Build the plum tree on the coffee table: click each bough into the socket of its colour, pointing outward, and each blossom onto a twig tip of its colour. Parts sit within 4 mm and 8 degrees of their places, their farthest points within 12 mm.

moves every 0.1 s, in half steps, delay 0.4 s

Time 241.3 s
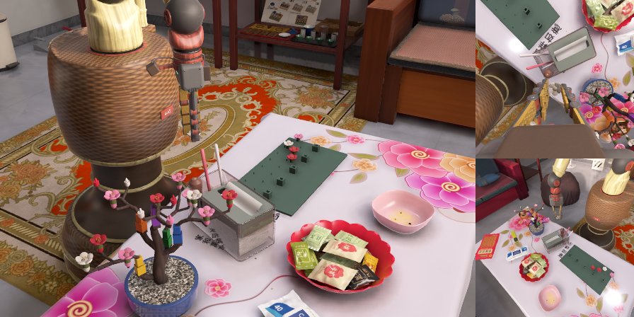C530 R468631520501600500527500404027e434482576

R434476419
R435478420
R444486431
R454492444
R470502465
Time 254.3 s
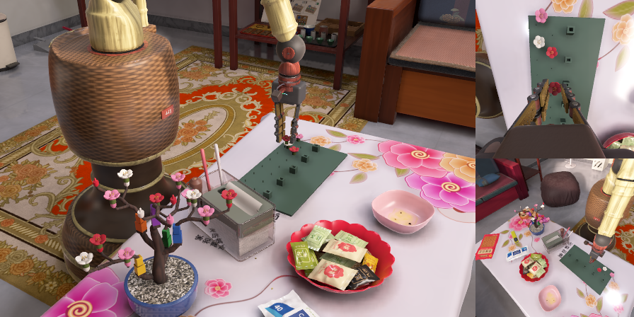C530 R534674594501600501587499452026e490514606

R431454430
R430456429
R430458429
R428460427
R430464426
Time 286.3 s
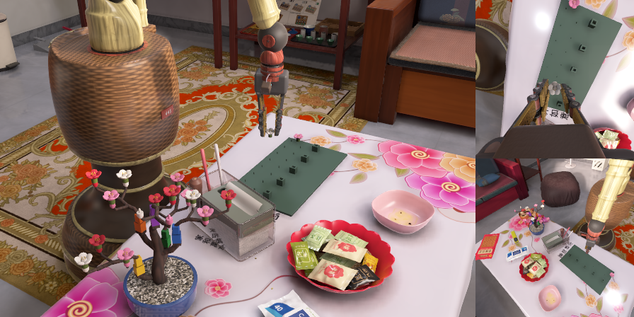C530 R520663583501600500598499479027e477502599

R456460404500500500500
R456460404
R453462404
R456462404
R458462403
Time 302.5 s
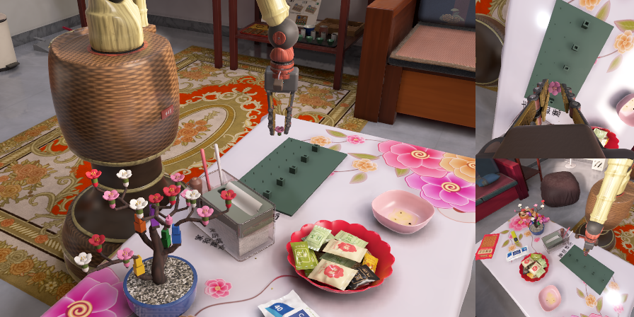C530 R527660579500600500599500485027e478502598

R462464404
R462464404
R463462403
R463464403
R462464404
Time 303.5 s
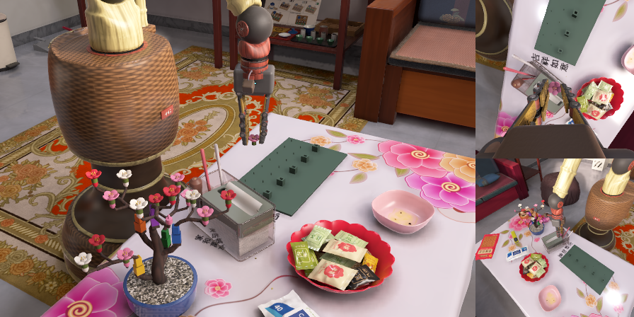C530 R506639528500600501599500485027e457493575

R462466407
R463466406
R462468407
R462466407499500499500
R462466407
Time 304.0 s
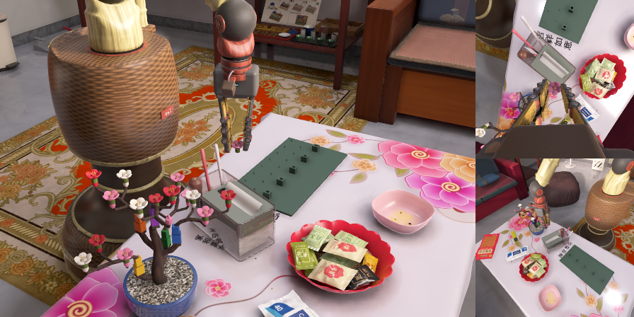C530 R495629501500600501599500485027e449493565

R463466409
R463468409
R462468407
R460468406
R462468407
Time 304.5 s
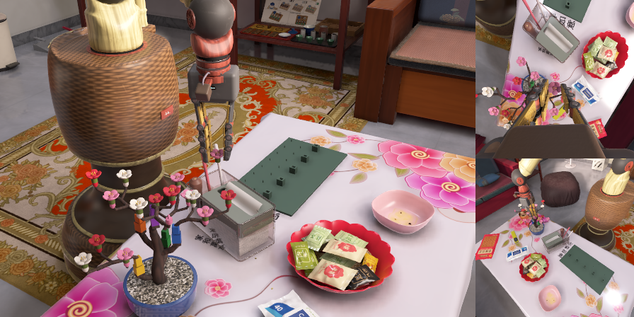C530 R485620475501600501599500485027e443497554

R462470407
R463472409497498500500
R468478418
R472486434
R481498459
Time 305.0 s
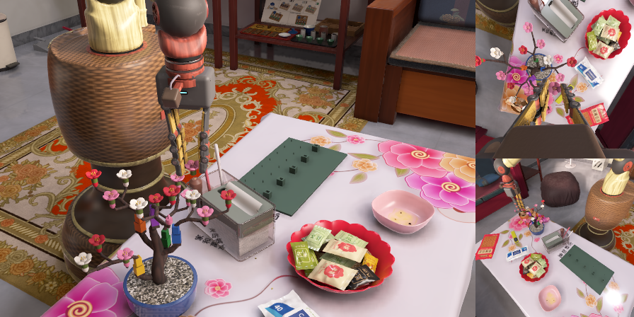C530 R474610449500600501599500484027e438507540

R491508480
R497508494
R499506501
hold
hold
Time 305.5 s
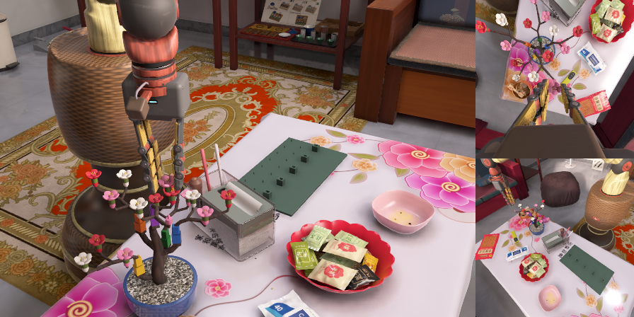C530 R466606429500600501599500485027e435522528

hold
hold
hold
R500500506
R500500508
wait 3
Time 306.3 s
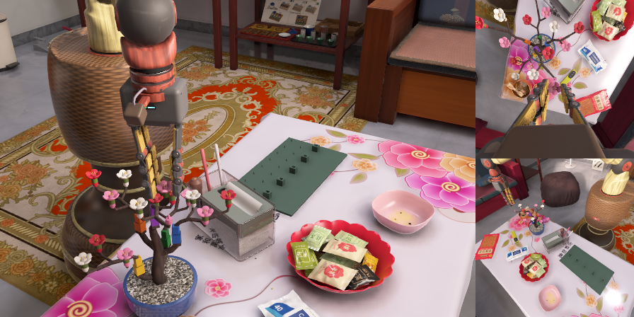C530 R466607428500600500599500485027e435524527

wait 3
R499512501
R497528500
R499542501
R499542501
R500536503
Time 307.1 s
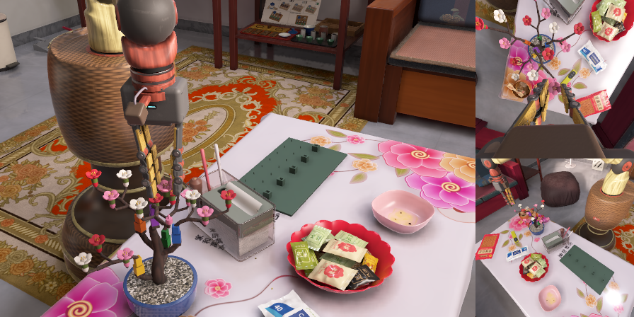C530 R466607428500600500599500485027e435523528

R499528504
R497524506
R497524506500500500504
R499522507
R497528509
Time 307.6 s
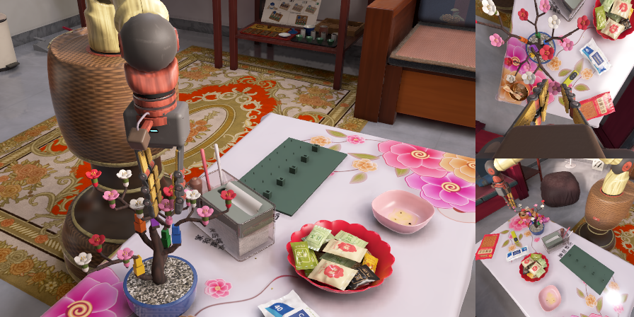C530 R466617428500600500599500485028e436528526

R497530509500500500504
hold
R497522509503500500500
R497514506
R499506504
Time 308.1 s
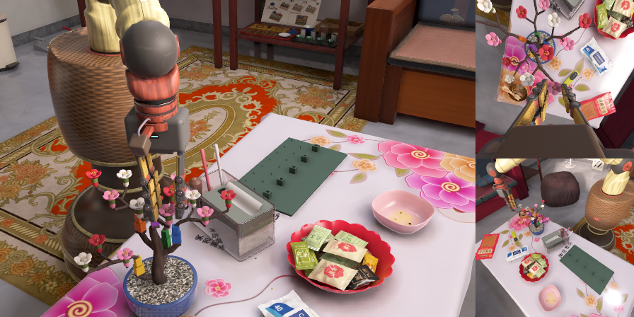C530 R466619428500600499599500485029e436529526

R499498504
R499496504
hold
hold
R497494503
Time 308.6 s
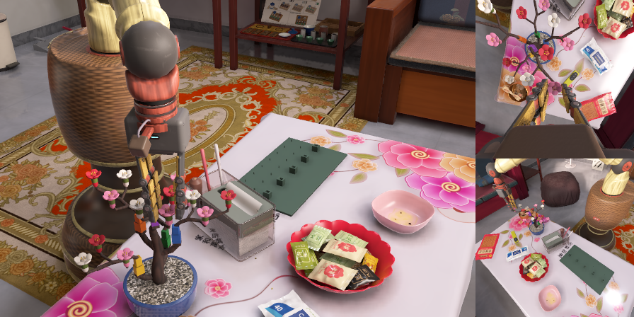C530 R466619427500600500599500485029e436529525

R497492503
hold
hold
R500494503
hold
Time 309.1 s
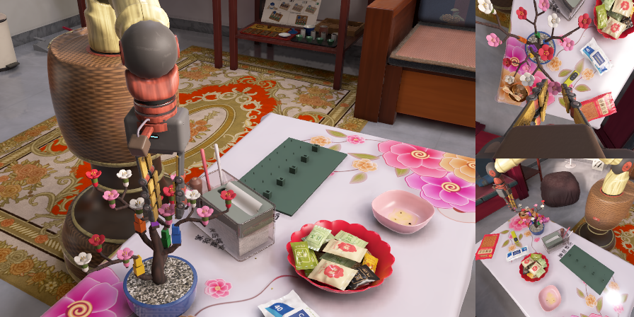C530 R466619428500600500599500484029e436529526

R500496503500500500510
R500496503500500500509
R499494504
hold
hold
hold
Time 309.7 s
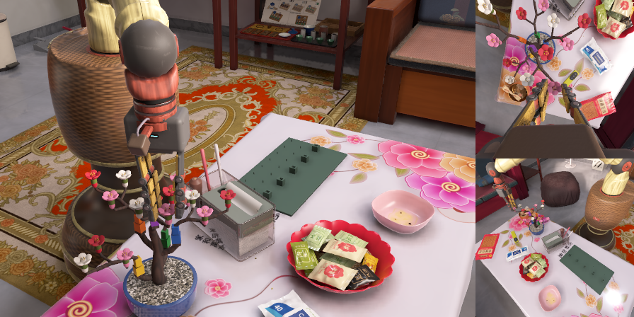C530 R466619427500600500599500485029e436528526

R500500503
R500488503
R499474504
R497448506
R496426513
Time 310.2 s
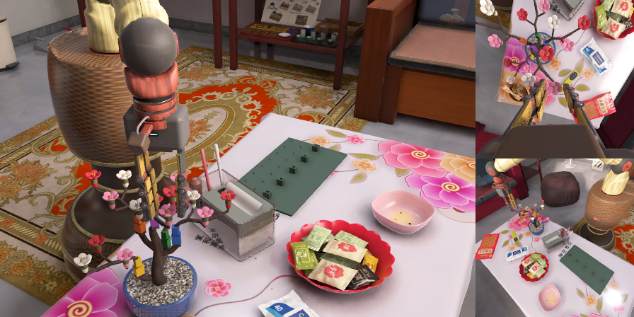C530 R466618428500600500599500485039e436528526

R491418530
R485422550
R481436563
R480450564
R484468551
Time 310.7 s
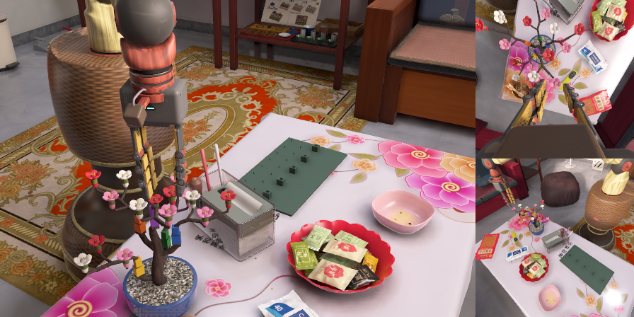C530 R465605429500600500599500485039e435523528

R489480534
R495494517
hold
hold
hold
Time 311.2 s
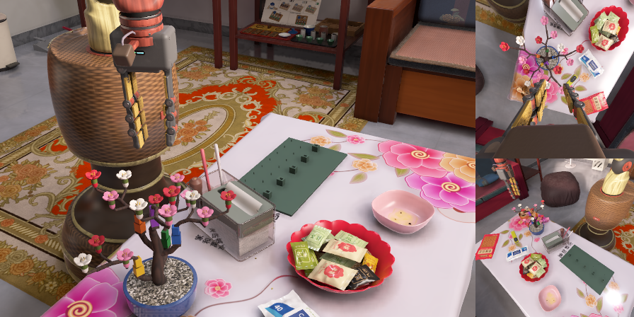C530 R461591443500600499599499485039e431501541

R499498504
R499498504
hold
hold
hold
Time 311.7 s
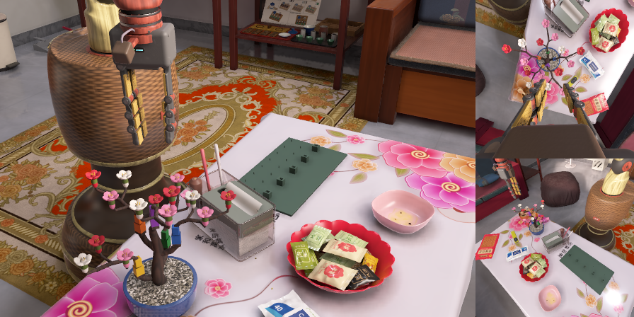C530 R461591444500600500599500485039e431500542

hold
hold
hold
hold
hold
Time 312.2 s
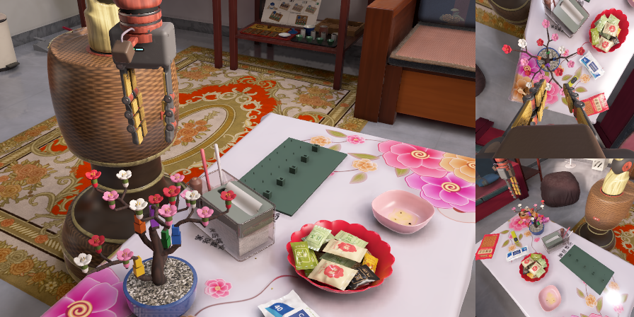C530 R461590444500600500599500485039e431500542

hold
hold
hold
hold
hold
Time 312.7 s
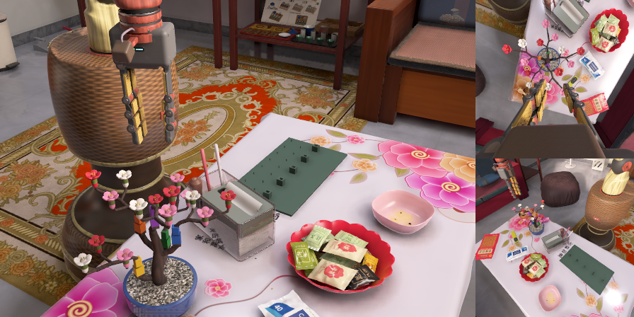C530 R461590444500600500599500485039e431500542

done
